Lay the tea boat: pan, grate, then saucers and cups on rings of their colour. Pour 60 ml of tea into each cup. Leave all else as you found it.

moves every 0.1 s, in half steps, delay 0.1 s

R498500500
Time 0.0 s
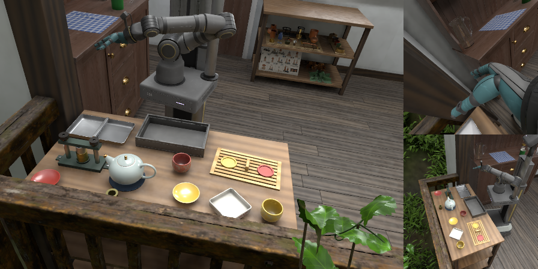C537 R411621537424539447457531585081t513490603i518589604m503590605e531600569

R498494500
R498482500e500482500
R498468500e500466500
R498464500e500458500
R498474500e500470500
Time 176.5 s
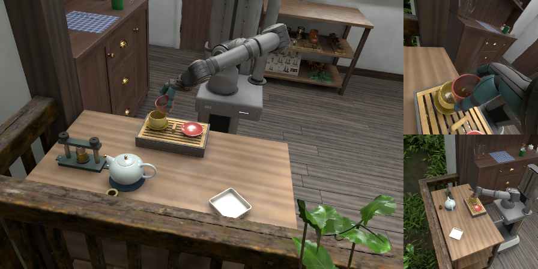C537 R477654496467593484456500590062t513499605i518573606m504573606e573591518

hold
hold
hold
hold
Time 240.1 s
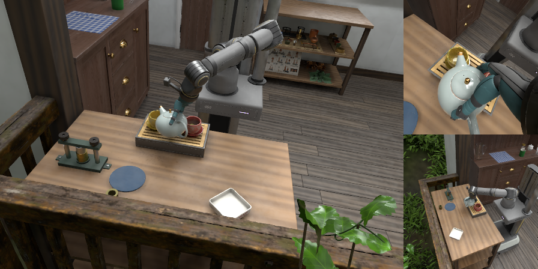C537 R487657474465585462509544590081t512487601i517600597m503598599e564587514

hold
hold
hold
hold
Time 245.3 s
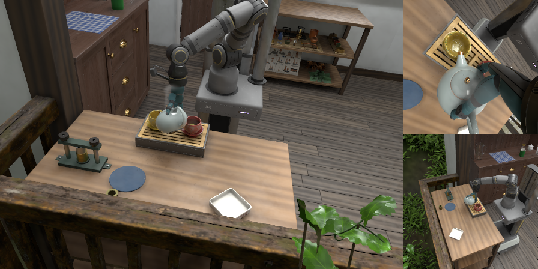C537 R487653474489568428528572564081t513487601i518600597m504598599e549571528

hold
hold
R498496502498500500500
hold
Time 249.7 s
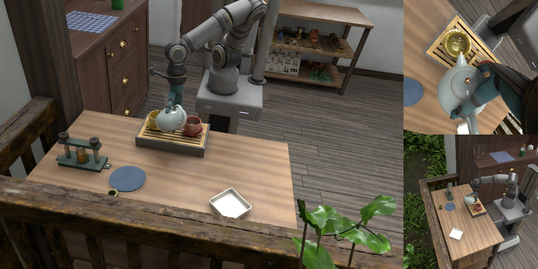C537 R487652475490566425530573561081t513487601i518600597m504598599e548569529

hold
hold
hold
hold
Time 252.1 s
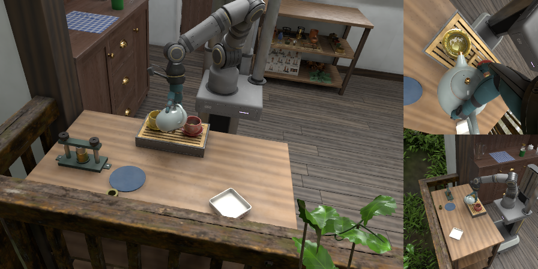C537 R487652475493565424531574560081t512487601i518600597m504599599e546569530

hold
R498496502498500498500
hold
hold
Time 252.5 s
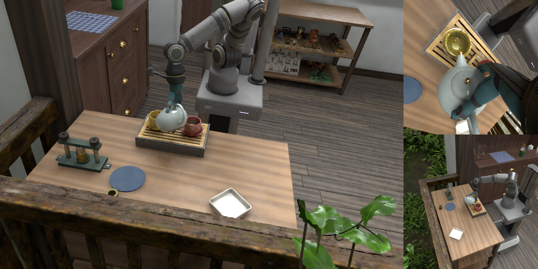C537 R487652475493564424531574560081t512487601i518600597m504599599e546569530

hold
hold
hold
Rt501532504
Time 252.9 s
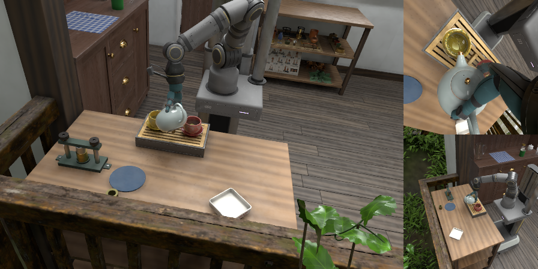C537 R487652475494564423531574559081t512487601i518600597m504599599e546569530

hold
hold
hold
hold
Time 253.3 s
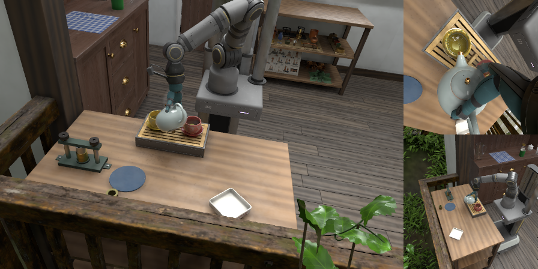C537 R487652475494564423531574559081t512487601i518600597m504599599e546569530

hold
hold
hold
Rt502532504m501490502
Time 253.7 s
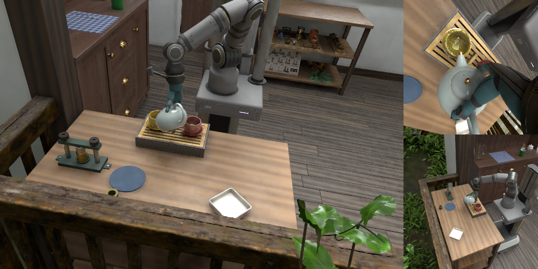C537 R487652475494564423531574559081t512487601i518600597m504599599e546569530

hold
hold
hold
hold
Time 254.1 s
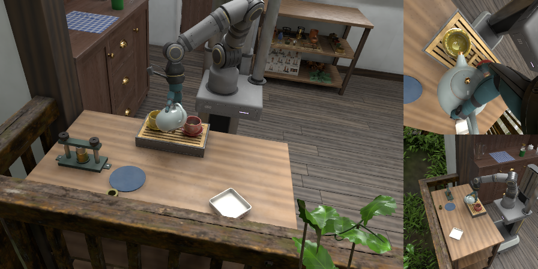C537 R487652475494564423531574559081t513487601i518600597m504598599e546569530

hold
hold
hold
hold
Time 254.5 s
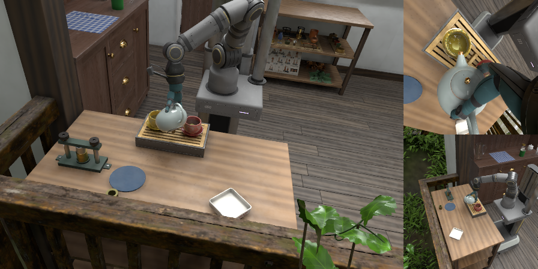C537 R487652475494564423531574559081t513487601i518600597m503598599e546569530

hold
hold
hold
hold
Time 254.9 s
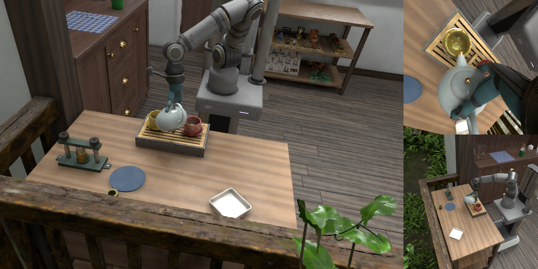C537 R487652475494564423531574559081t513487601i518600597m503598599e546569530

hold
hold
hold
hold
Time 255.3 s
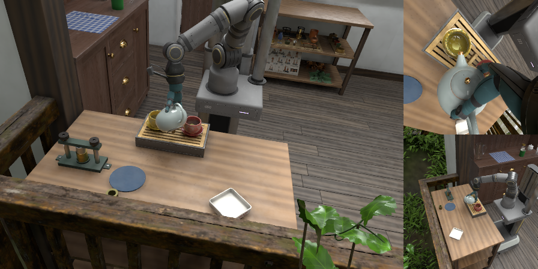C537 R487652475494564423531574559081t513487601i518600597m503598599e546569530

hold
hold
hold
hold
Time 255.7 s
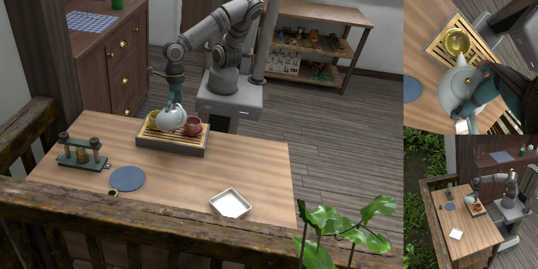C537 R487652475494564423531574559081t513487601i518600597m503598599e546569530

hold
Rt500532504m502490502
hold
hold
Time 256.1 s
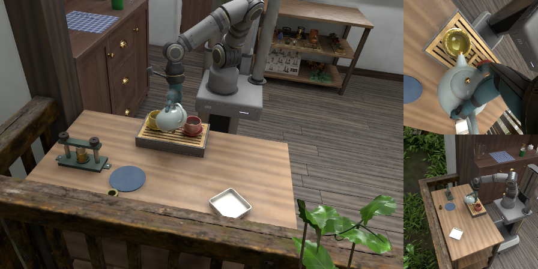C537 R487652475494564423531574559081t513487601i518600597m504598599e546569530

hold
hold
hold
hold
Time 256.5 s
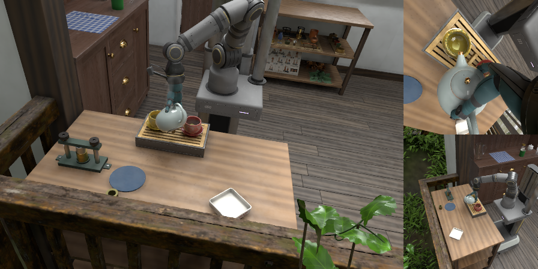C537 R487652475494564423531574559081t513487601i518600597m504598599e546569530

hold
R500498500498500500500
hold
R500496502
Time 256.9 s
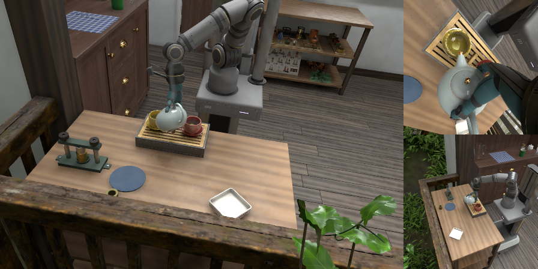C537 R487652475494564423531575559081t513487601i518600597m504598599e545569530

R498496502498500498500
hold
hold
hold
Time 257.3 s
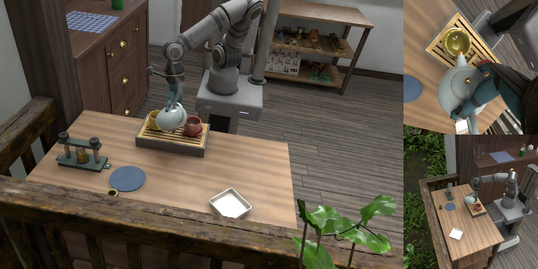C537 R487652475494563422532575558081t513487601i518600597m504598599e545568531

hold
hold
hold
hold
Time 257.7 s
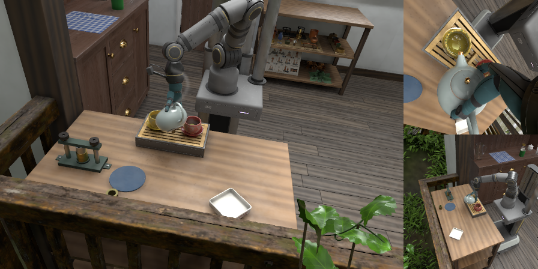C537 R487652475494563422532575558081t513487601i518600597m504598599e545568531

Rt499532504m503490502
hold
hold
hold
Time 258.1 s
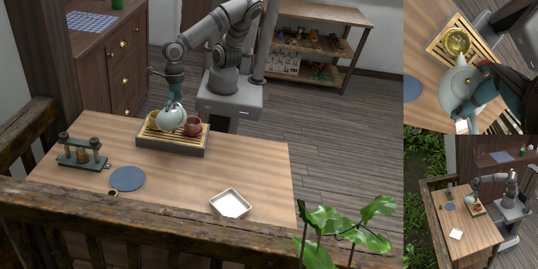C537 R486652475494563422532575558081t513487601i518600597m504599599e545568531

hold
hold
hold
hold
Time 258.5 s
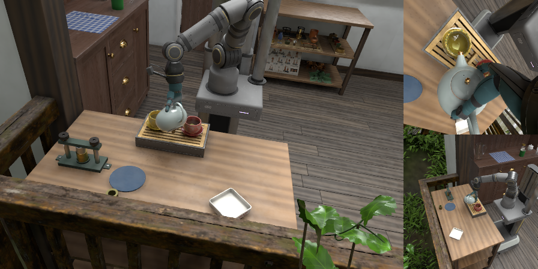C537 R486652475494563422532575558081t512487601i518600597m504599599e545568531

hold
hold
hold
hold
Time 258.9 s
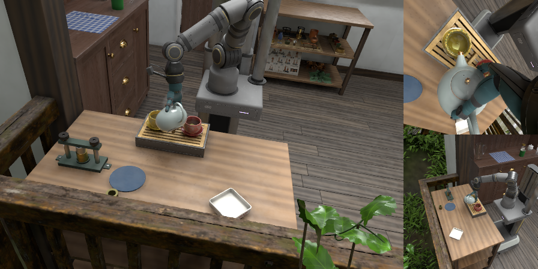C537 R486652475494563422532575558081t512487601i518600597m504599599e545568531

Rt501532504m502490502
hold
hold
hold
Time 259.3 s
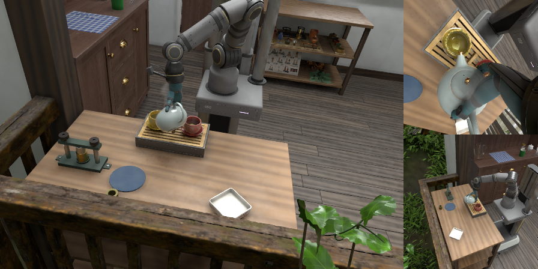C537 R486652475494563422532575558081t512487601i518600597m504599599e545568531

hold
R500496500498500500500
hold
hold
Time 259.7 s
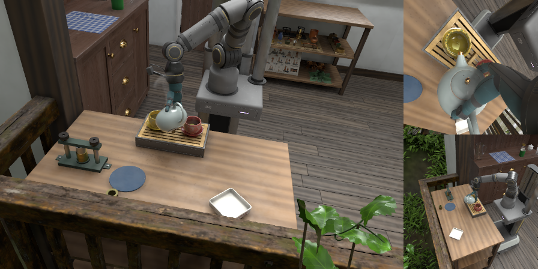C537 R487652475494562422532575558081t512487601i518600597m504599599e545568531

hold
Rt502532504
hold
hold
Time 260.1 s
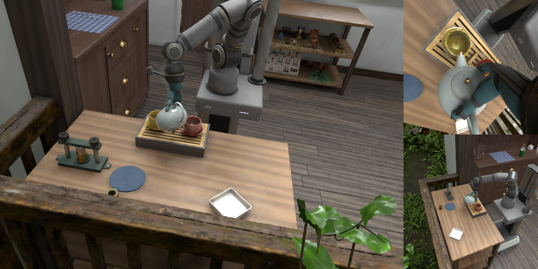C537 R487651475494562422532575557081t513487601i518600597m504599599e545568531

hold
hold
hold
hold
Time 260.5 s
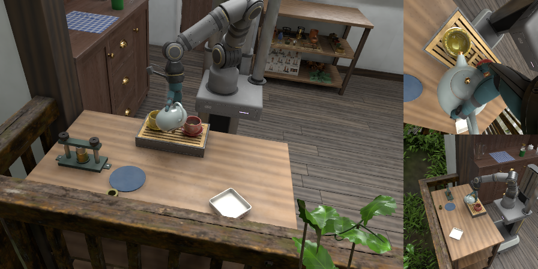C537 R487651475494562422532575557081t513487601i518600597m504598599e545568531

hold
hold
hold
hold
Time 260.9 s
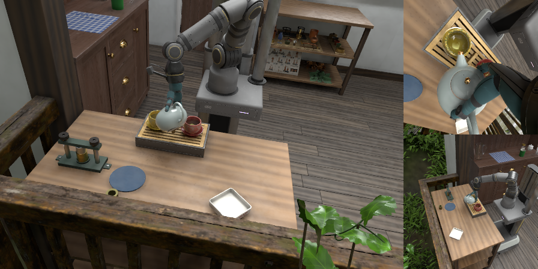C537 R487651475494562422532575557081t513487601i518600597m504598599e545568531

hold
hold
R500500500502500500500
R500500500506500503500
